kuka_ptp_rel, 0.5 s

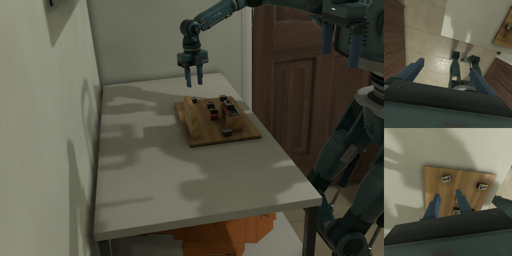R joints 101 49 -119 74 -75 71 92, 537 -356 103, -1 4 -100, -95 -32 0, 38. L joints -14 119 43 124 -52 94 -131, 310 278 347, 0 0 -100, 0 -100 0, 110. Torso joints 394. Base. Camera 811 1126 618, -15 -89 -42, -98 19 -6

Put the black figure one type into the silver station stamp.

R: PTP_REL {A1 -3.07, A2 -1.08, A3 -0.28, A4 -3.53, A5 -1.09, A6 -2.19, A7 -3.69}
